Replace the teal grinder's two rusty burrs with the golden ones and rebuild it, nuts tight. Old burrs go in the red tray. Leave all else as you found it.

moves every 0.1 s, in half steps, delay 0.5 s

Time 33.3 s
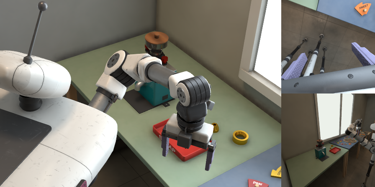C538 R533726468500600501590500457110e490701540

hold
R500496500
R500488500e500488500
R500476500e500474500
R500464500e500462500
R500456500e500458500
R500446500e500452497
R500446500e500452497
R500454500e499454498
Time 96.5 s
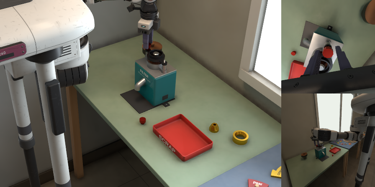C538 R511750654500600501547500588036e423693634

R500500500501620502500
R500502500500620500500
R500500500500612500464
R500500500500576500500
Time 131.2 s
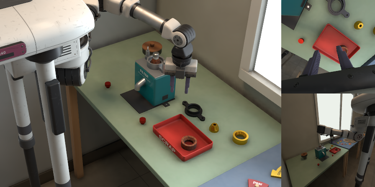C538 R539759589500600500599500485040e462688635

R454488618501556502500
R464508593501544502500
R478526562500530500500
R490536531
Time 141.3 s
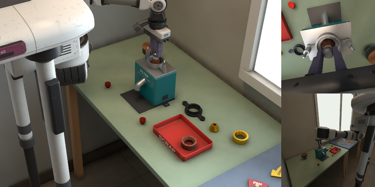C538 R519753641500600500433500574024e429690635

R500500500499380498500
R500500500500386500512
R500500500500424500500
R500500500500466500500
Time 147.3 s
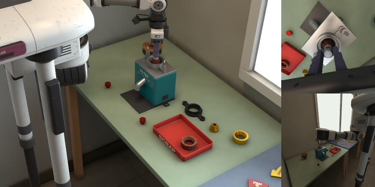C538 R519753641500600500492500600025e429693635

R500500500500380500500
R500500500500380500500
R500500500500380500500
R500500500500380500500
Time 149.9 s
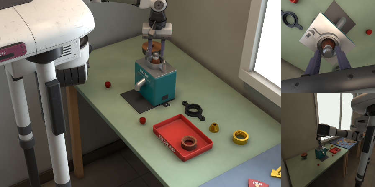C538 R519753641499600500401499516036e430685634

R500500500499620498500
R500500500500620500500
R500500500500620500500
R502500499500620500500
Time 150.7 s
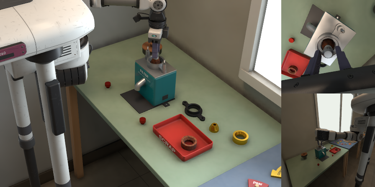C538 R519753642500600500521500598036e429694635

R500502500500620500500
R500500500500620500500
R500500500500620500500
R500500500500620500500
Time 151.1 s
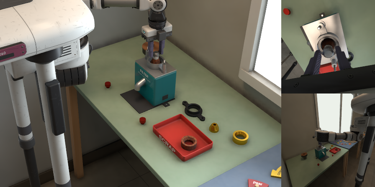C538 R519753641500600500593500537036e429697636

R500500500500612500464
R500500500500576500500
R500500500500534500500
hold
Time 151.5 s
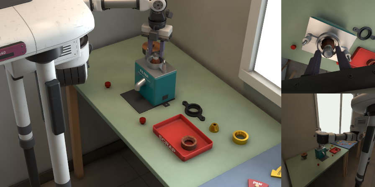C538 R519753641500600500588500453036e429700636

hold
hold
hold
R500500500500452500500
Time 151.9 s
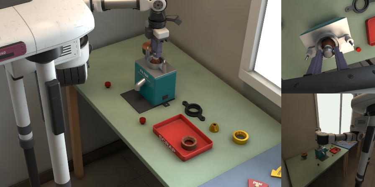C538 R519753641500600499541500409026e429701636

R500500500500404500500
R500500500500382500500
R500500500500382500500e500498500
R500500500500380500500
R500500500500380500500
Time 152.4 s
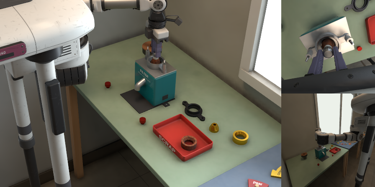C538 R519753641500600499542500409025e429701636

R500500500500380500500
R500500500500380500500
R500500500500380500500
R500500500500380500500
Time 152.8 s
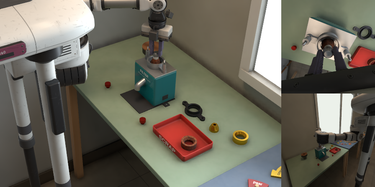C538 R519753641500600500596500471025e429700636

R500500500500380500500
R500500500500380500500
R500500500500380500500
R500500500500378500500
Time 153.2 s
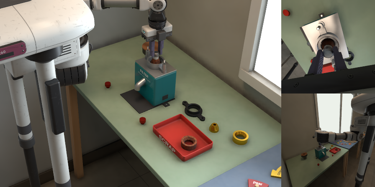C538 R519753641500600500584500554025e429698636

R500500500500378500500
R500500500500380500500
R500500500499380498500
R500500500499380498500
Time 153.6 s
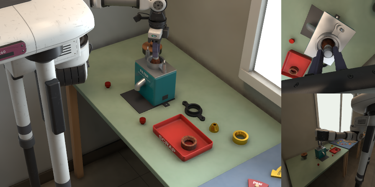C538 R519753641500600500513500599025e429695636

R500500500500380500500
R500500500500380500500
R500500500500380500500
R500500500500380500500
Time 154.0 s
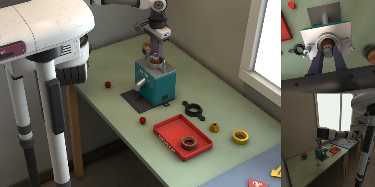C538 R519753641500600500433499574025e429691635

R500500500500380500500
R500500500500388500511
R500500500500424500500
R500500500500466500500
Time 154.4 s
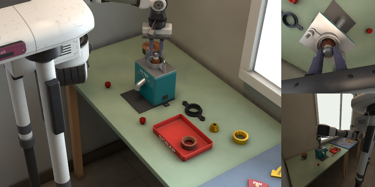C538 R519753641500600500400500496025e429686634

hold
hold
R500500500500500500500
hold
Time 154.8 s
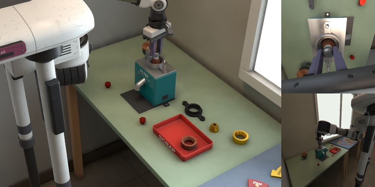C538 R519753641499600500429499430025e430681633

hold
R500500500500548500500
R500500500500596500500
R500500500500618500500e492532507
R500500500500620500500
R500500500500620500500
R500498500500620500500
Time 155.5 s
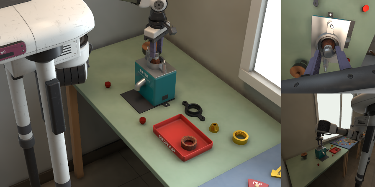C538 R519753641499600500440500420036e431679633

R500500500500620500500
R500502500500620500500
R500502500500620500500
R500500500500620500500
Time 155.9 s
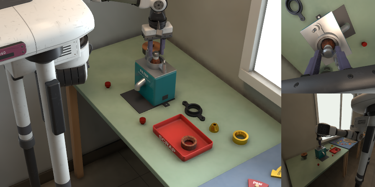C538 R519753641499600500401499483036e430685634

R500500500500620500500e498526504
R500500500500620500500
R500500500500620500500
R500500500500620500500
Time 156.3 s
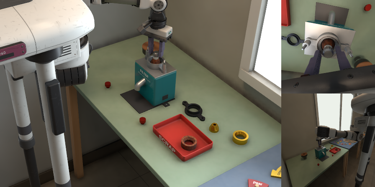C538 R519753641500600500424500564036e429689635

R500500500500620500500
R500500500500620500500
R500500500500620500500
R500500500500620500500
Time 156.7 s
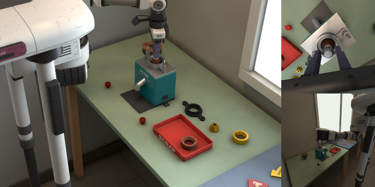C538 R519753641500600500500500600036e429694635

R500500500500620500500
R500500500500620500500e501516502
R500500500500620500500
R500500500501620502500
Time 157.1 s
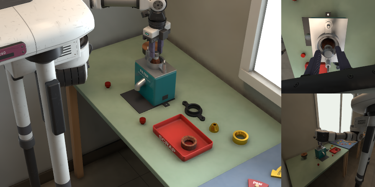C538 R519753641500600500569500573036e429697636

R500500500501620502500
R502500499500612500464
R500500500500576500500
R500500500500534500500
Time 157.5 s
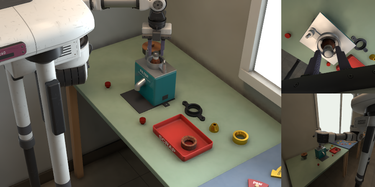C538 R519753641500600500599500484036e429699636

hold
R500500500500502500500
hold
hold
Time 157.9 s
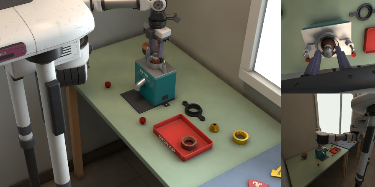C538 R519753641500600500553500415036e429701636

hold
hold
R500500500500450500500
R500500500500400500500e500498500
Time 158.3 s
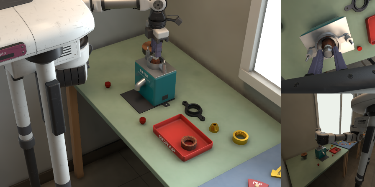C538 R519753641500600500539500408025e429701636

R500500500500378500500
R500500500500376500500
R500500500500376500500
R500500500500376500500
R500500500500376500500
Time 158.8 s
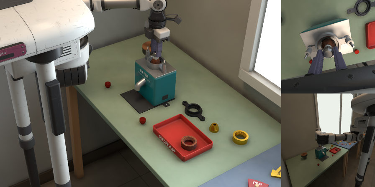C538 R519753641500600500559500420025e429701636

R500500500500376500500
R500500500500376500500
R500500500500376500500
R500500500500376500500
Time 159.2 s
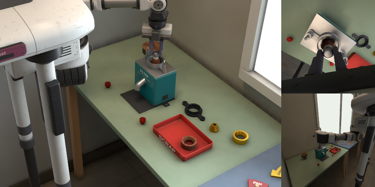C538 R519753641500600500599500485025e429699636

R500500500500376500500e499490498
R500500500500376500500
R500500500500376500500
R500500500500376500500
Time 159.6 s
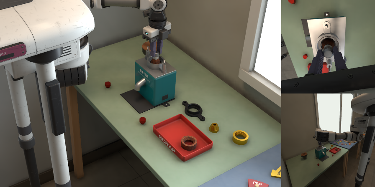C538 R519752641500600500574500567025e429696636

R500500500500376500500
R500500500500374500500
R500500500500376500500
R500500500500376500500
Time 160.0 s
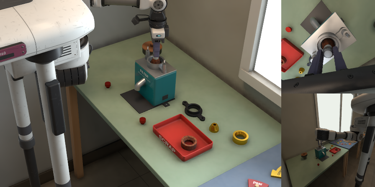C538 R519752641500600500482500598025e429693635

R500500500500376500500
R500500500500376500500e502480496
R500500500500376500500
R500500500500376500500
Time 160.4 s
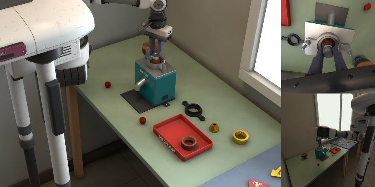C538 R519752641500600500412500547025e429689635

R500500500500384500500
R500496500500426500500
R500494500500470500500
hold
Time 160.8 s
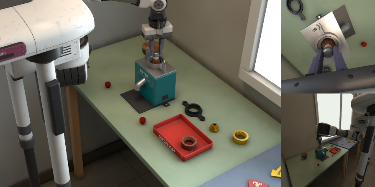C538 R519752641500600500408500461025e430684634

hold
hold
R500486500
R497474500500502500500
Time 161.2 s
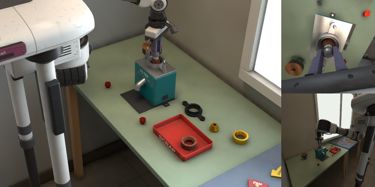C538 R519752641500600500452500412025e430679632

R478476496500510500500
R454490493500520500500
R420514491500538500500
R395538486500556500500e397532476
R383558483499570498500
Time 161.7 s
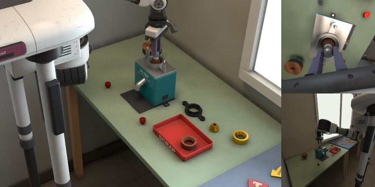C538 R519751641500600500452500412025e430678632

R386570483498576501500
R393580485500582503500
R400588487500584500500
R412600487500582500500
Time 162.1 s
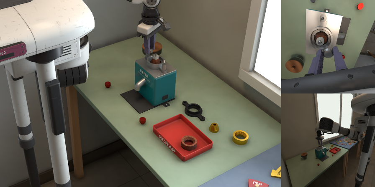C538 R513748641500600500444500417025e421677629

R423610488500578500500
R444616491500570500500
R462616493500558500500
R479596497501538502500
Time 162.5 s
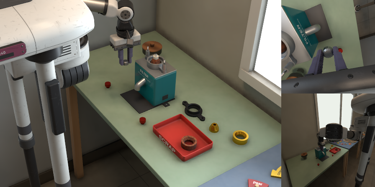C538 R489761637500600500410500456025e399687622

R492568499501518502500
R499540498
R500522500500502500500
R501510502
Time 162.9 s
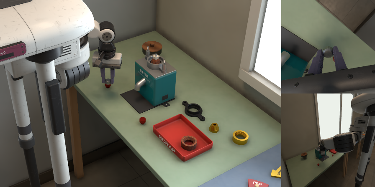C538 R470786635500600499402500518025e387698615

hold
hold
R501502502500500500511
R501500502502498499515
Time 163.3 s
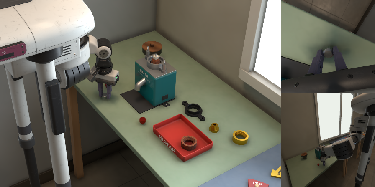C538 R467802634499600500406500535025e387706616

hold
R500500500500500500500
hold
R500496500
R500480500
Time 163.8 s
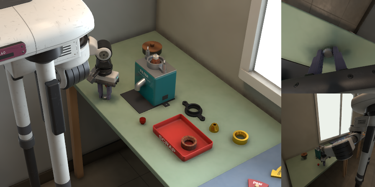C538 R467802634500600500407500536025e387706616

R500456500500502500496e493480492
R508422503500518500500
R520396504500536500500
R541382507500554500500
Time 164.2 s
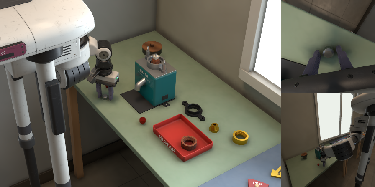C538 R468802634500600500406500535040e387706616

R563384508500564500500
R584394511500572500500
R597406513498576501500e572472546
R607416515498576501500
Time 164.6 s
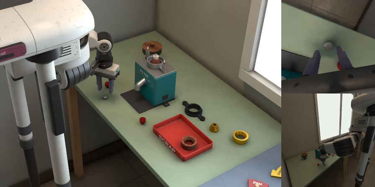C538 R469790635500600500410500543040e386701615

R612426516500574500500
R618436516500568500500
R618448516500560500500
R600466513499546498500
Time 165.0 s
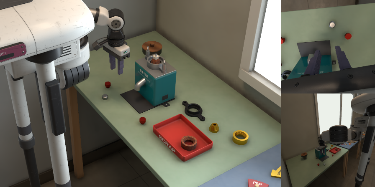C538 R480770636500600501434499575036e394688619

R573486510499530498500
R538510507502514499500
R513528502
R500532500
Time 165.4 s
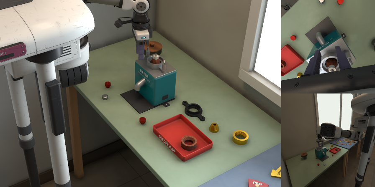C538 R506752640499600500487500599036e414685629

R499526498500500500500
R500516500
hold
hold
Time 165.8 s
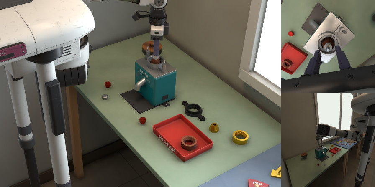C538 R519751642500600500506500600036e429685634

hold
R498504501500500500476
R498508501500500500464
hold
